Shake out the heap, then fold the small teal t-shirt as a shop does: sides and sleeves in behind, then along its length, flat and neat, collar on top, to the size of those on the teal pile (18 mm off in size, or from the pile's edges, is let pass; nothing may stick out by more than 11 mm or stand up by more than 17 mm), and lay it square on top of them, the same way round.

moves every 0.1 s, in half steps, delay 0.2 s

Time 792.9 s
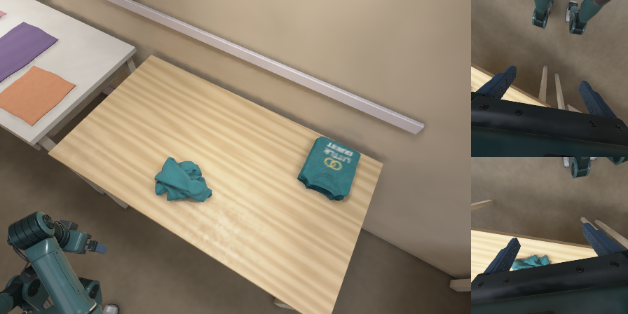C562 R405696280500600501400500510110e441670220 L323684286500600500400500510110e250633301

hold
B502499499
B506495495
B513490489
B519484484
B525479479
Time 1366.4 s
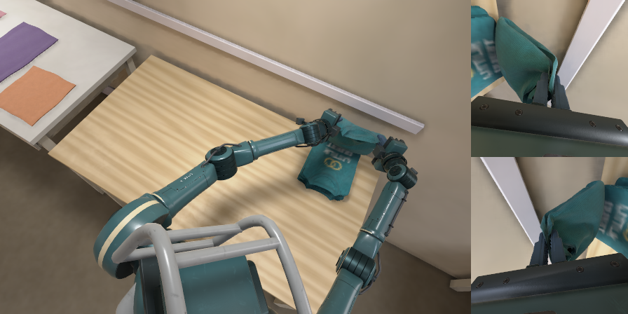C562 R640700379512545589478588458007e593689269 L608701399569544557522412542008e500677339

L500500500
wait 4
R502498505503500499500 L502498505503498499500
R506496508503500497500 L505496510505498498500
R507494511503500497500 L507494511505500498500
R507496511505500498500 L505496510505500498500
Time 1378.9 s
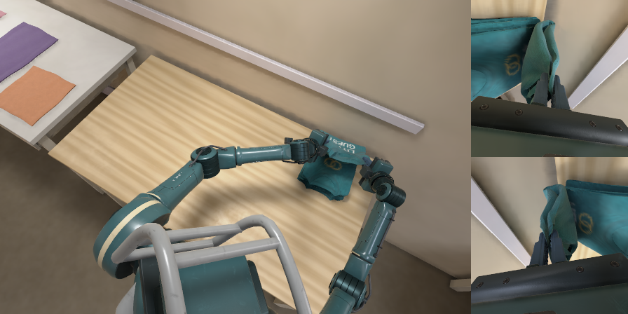C562 R629715362508559581472579445007e591706255 L597715382565557550528421554008e487688344

R496514488 L496516488503500499500e491506501
R494516487 L494516487
R493516489503500499500 L493516489
R493518489 L494516487500500500500
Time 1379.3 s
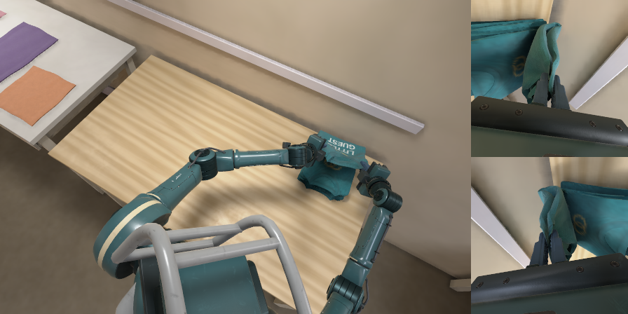C562 R628718359507558581472579446007e590710252 L596719379565556551528420553008e485690344

R496518488 L495516490
R496516488501500498500 L493516489503500499500
R496514488 L493516489e490504503
R496510492 L496510492e495496507
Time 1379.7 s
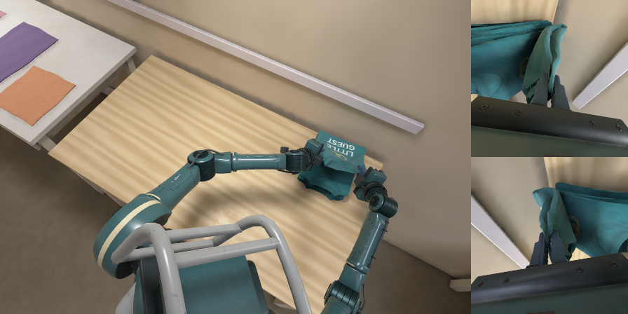C562 R627722357508557582472580447007e589713248 L594722377565556551527420553008e483693343

hold
hold
hold
hold
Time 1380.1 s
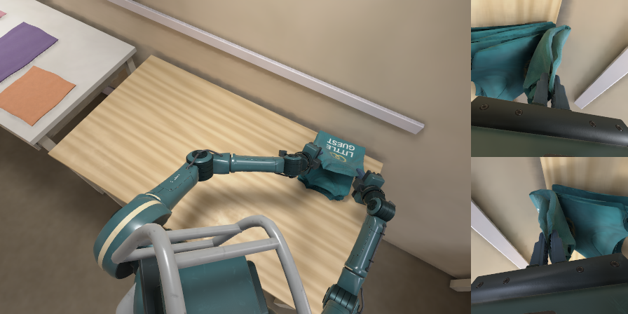C562 R626723356508557582473581447007e589714247 L594724376565555552527419552008e483693344

hold
R499502497502500501500 L499502497e499494504
R496504494503500499500 L498502495503500499500e497486509
R496504494503500499500 L496502492e496482511
R498504495503500499500 L496504494e496482511
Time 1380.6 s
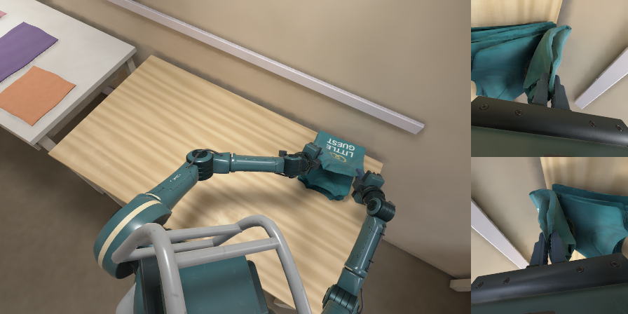C562 R626724355508556583473581448007e588714246 L593724375566555552527419552008e482691345

Le497488508
R499500497
hold
hold
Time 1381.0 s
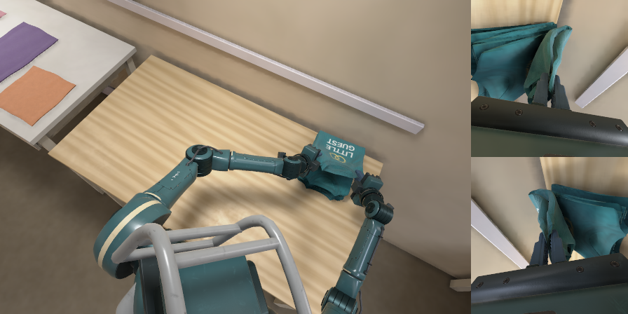C562 R625724354509555583474582449007e588715245 L593725374566554552527418551008e482689346

hold
hold
hold
R500502500
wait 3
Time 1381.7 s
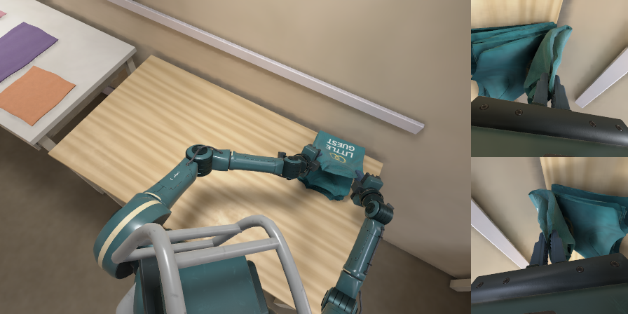C562 R625724354509555583473582449007e588715245 L593725374566554552527418551008e482689346

hold
R499500502 L501500503 B499499500
R500500506 L502500507 B497498501
R501498509 L501498509 B495496502
R502498511 L502498511503502499500 B494494502
R502498513500502500500 L503500516 B492492503
R503500516 L503502520500502500500 B491492503
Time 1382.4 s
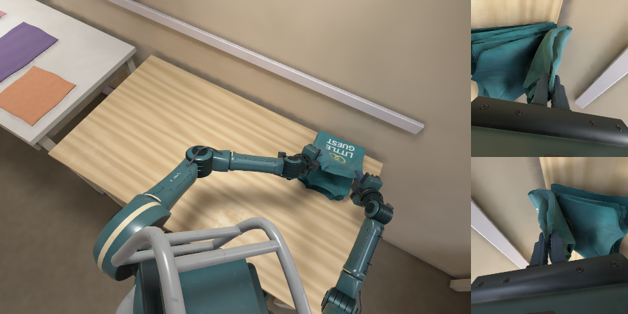C562 R625724354508555583474582449007e588715245 L593725374566554552526418551008e482688344

R502500518500502500500 L503500520 B490491504
R502500520 L503498522 B490490504
R503500522500502500500 L505500523500502500500 B489489504
R503500522 L505500523 B488489504
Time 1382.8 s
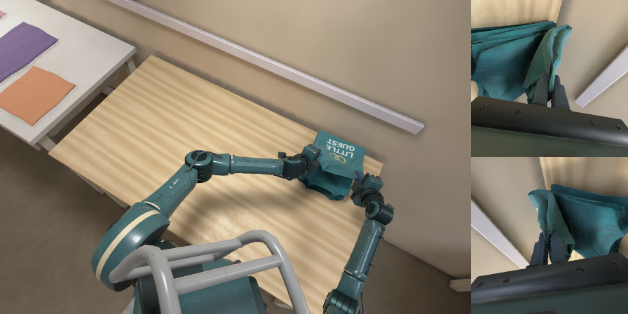C562 R625724354509555583473582449007e589713244 L593725374566554553526418551008e483688338

R503498522500502500500 L503500522500502500500 B488489504
R502498520500502500500 L502498524500502500500 B489490504
R502500520500502500500 L505500523 B490490504
R502502518 L505500521500502500500 B491491504
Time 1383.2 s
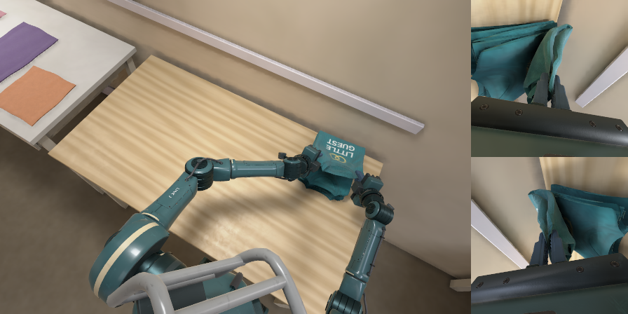C562 R626724354509555583473582449007e589710242 L593725374566554552526418551008e484686332

R503500516500502500500 L505500517 B491492503
R502498513 L501500515 B492493503
R500500511 L500500513 B494494502
R501500509 L501500509500502500500 B496496502
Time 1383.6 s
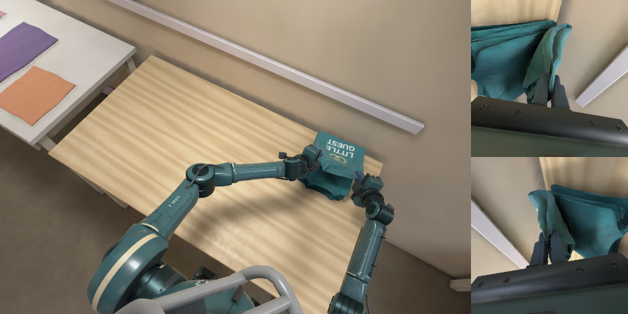C562 R626724354509555583473582449007e590708241 L594725374566554552527418551008e485685326

L502500507
R495500507 L497500508500500500500 B499499500
R495498509 L495500507 B499499500
R497500508 L495502507 B498497501
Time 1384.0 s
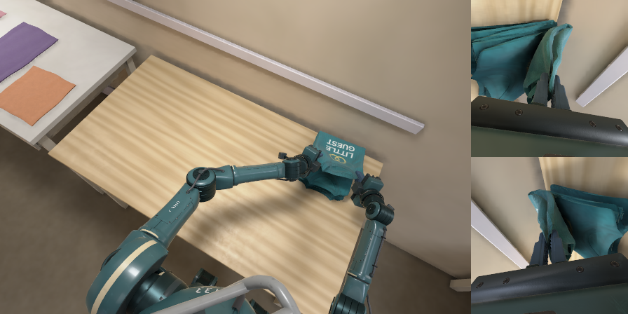C562 R626724354508555583473582449007e590707241 L593725374566554552527418550008e486684325

R497500508 L497500509 B497495502
R497500509 L496500511e501490504 B495492503
R495498513500502500500 L497498514 B494490503
R495498513 L497498516500502500500 B494489504
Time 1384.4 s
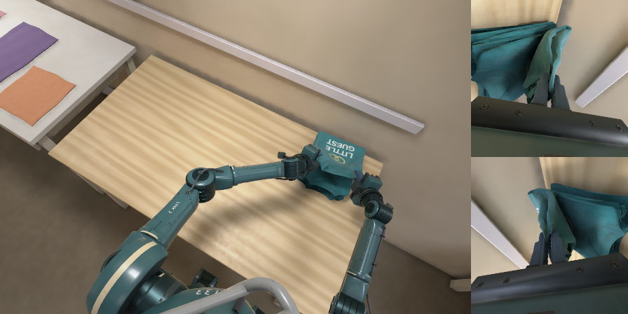C562 R625724355508555583473582449007e590706241 L593725375566554553526418551008e486684323

R495500515500502500500 L496500518 B493488504
R494502517 L495502521 B492488504
R493500519500502500500 L495500520500502500500 B492487505
R493498519 L495498520 B492487505
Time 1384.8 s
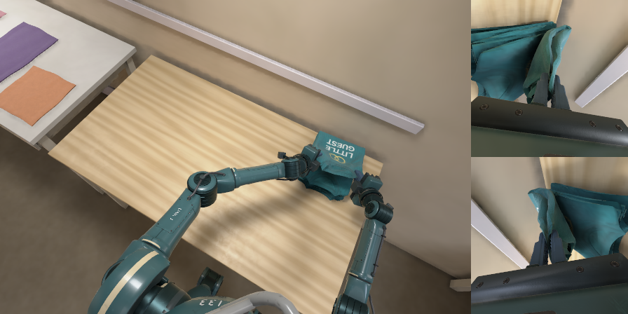C562 R625725354508555583473582449007e591705240 L593725374566554553526418551008e488682318

R493500519500502500500 L495500521500502500500 B492487505
R494500517 L498500518 B493487504
R492498516500502500500 L496500518500502500500 B493488504
R495502515 L497500516 B494489504
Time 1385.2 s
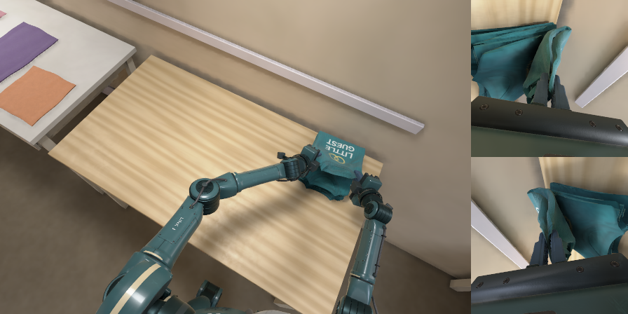C562 R625724354508554583473582449007e592702239 L592725374566554553526418551008e490681312

R495500513 L497498516 B494491503
R496498511 L498498512 B495492503
R497502508 L497500509500502500500 B497494502
R499500504500502500500 L498500506 B498496501
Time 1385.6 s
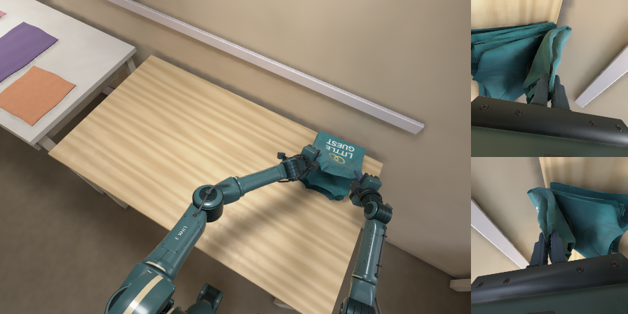C562 R625724354508555583473582449007e593700238 L592725374566554553526418551008e493680307

R499500502
hold
hold
hold
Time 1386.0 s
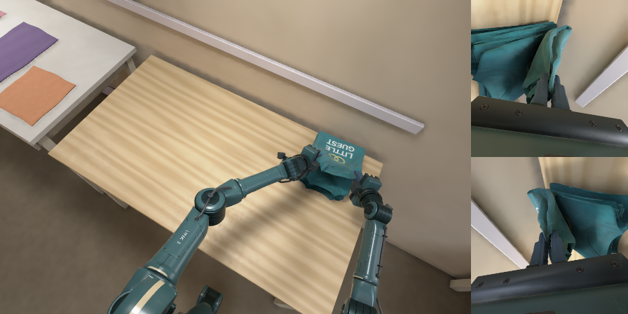C562 R625724354509555583473582449007e594699238 L592725374566554553527418550008e494680306

hold
hold
R499504497 L499506497
R498510495503500499500 L498512495501500498500
R498514493 L496514494503500499500
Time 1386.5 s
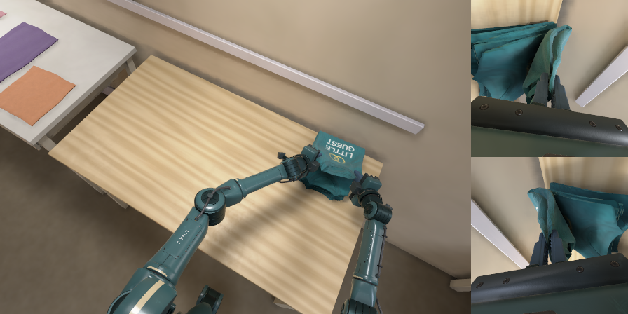C562 R625724354509555583473582449007e594700238 L592725374566554552527418550008e493680306

R498514493503500499500 L496512494
R498512495 L498514493503500499500
R498514493503500499500 L498514493
R498512493 L498514495
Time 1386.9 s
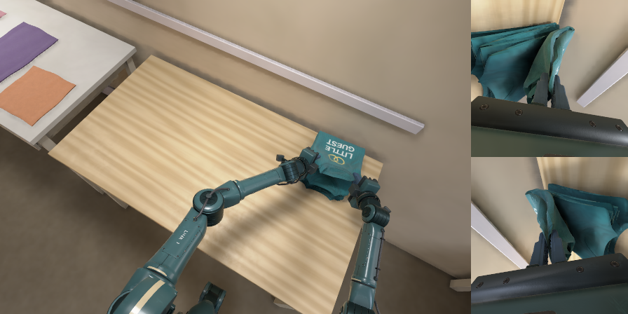C562 R624727352509553584474583451007e593703236 L592728372566553553526417549008e492683306

R498512495503500499500 L498512495501498498500
R498514495 L498516495503500499500
R498518495501500498500 L497516497503500499500
R499514497503500497500 L497514497503500499500
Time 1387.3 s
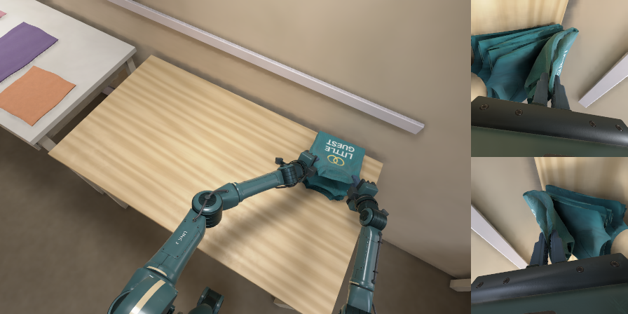C562 R624730351510552585474584452007e593705234 L591731371567551554525416549008e491685305

R499514497 L498516495
R498516495 L499516497503500499500
R499516496503500499500 L499514497
R499516497 L499514496503500499500
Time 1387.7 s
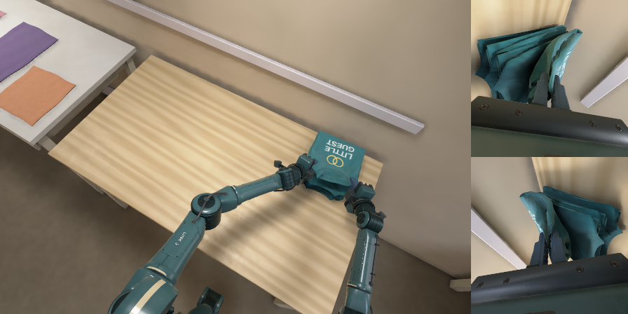C562 R623733350510550586475585453007e592707233 L591734370567550555525415547008e491688304

R499514497 L498514495
R499508497 L499510497
hold
hold
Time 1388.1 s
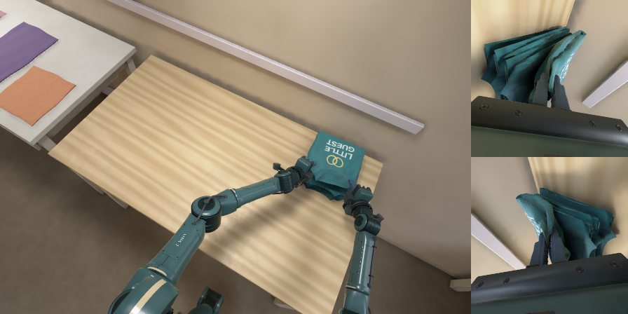C562 R623736350510549586476586454007e592708232 L590737370567549556524414546008e490690303

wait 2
R498506499 L500506500501500498500
R498512499503500499500 L500510500
R498514499 L499514497
R499514497 L499514497502500501500
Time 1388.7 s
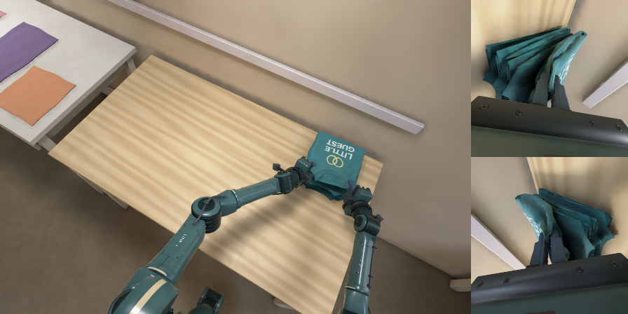C562 R623737350510549586476586454007e591708232 L590738370568548556523414546008e491691303

R499514497 L498514499
R501514498501500498500 L500512500503500499500
R500512500 L500514500
R498514499 L499516497
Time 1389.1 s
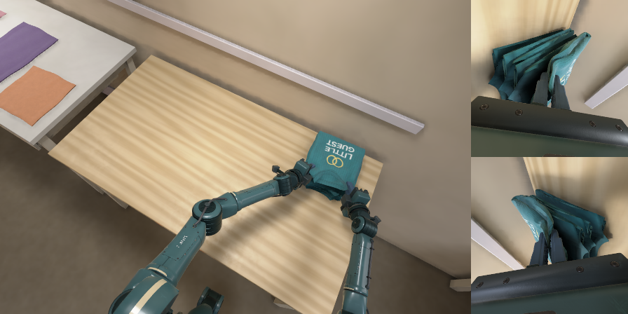C562 R623740349510548587476586455007e591709231 L590740369568548556524414545008e491692302

hold
hold
hold
hold
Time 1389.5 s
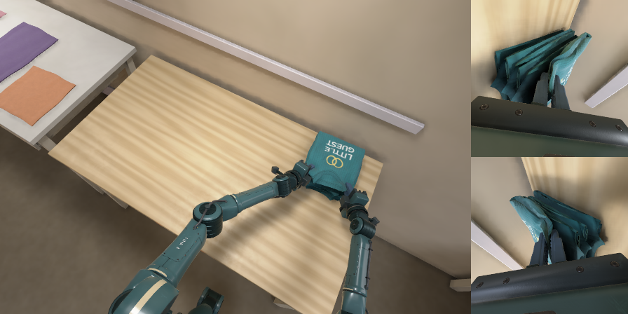C562 R623742349511547587477587456007e591709231 L590742369568546557523413544007e492694301

R502502501500500500509 L500506500497500501508
R501500503 L501504503
R501498503 L501502503
R502496505499500502514 L501504503499500502515
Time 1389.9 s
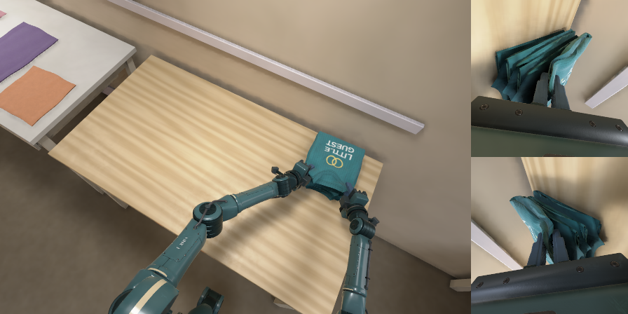C562 R623742349511547587477587456016e591709231 L590742369568547556523413544015e492693301

R502494505 L501502503
R502496505 L501504503
R503498503 L502506501
R502496505 L501504503
